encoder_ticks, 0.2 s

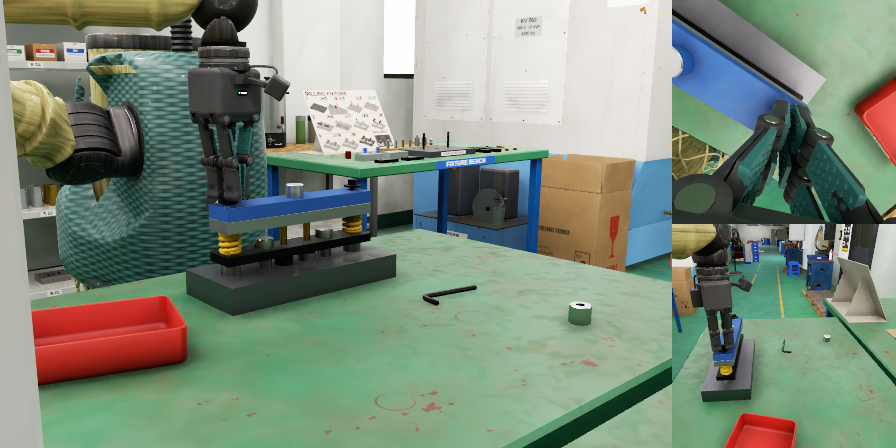R joints 126 51 73 121 -65 -89 -135, 589 -177 1002, 0 0 -100, 36 -93 0, 3. Torso joints 478. Base. Camera 1379 -571 1125, -80 57 -19, 58 81 0
3477,2627,2884,3420,1303,1032,514,3,478,0,0,2048

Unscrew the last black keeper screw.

3490,2624,2870,3421,1307,1039,600,14,478,0,0,2048
